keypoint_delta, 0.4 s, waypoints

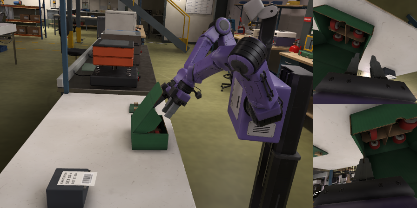R 21 479 1347, -70 71 -5, 5 -2 -100, 2. L 75 441 1138, -50 87 0, 24 14 -96, 33. Base. Camera 626, 2 33 94, 100 -7 0

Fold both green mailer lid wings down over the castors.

R499501499500499497499500506 L448486421620516633583484603 B500500500
